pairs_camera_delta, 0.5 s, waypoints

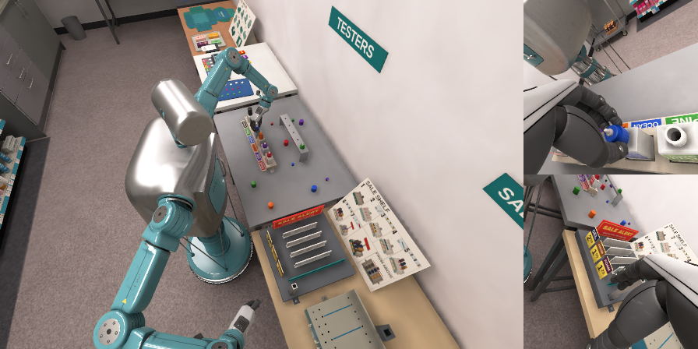R -55 478 797, 2 56 83, 54 -70 47, 96, tips 15 -12 123, 21 106 124, 4 106 125. L -27 -276 1419, 2 56 83, 61 -66 44, 19, tips 14 -30 124, 24 -64 125, 6 -64 125. Base. Camera 1114, -2 -56 -83

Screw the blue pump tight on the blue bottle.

R: position x=+0 y=+0 z=+0 rotation rx=+0.0 ry=+0.0 rz=+0.1 | L: position x=+0 y=+1 z=+0 rotation rx=-0.1 ry=-1.3 rz=-1.9 grip=+3 thumb thumb_x=+0 thumb_y=+1 thumb_z=+0 index index_x=+0 index_y=-2 index_z=+0 middle middle_x=+0 middle_y=-2 middle_z=+0 | base forward=+0 left=+0 turn_left=+0.0
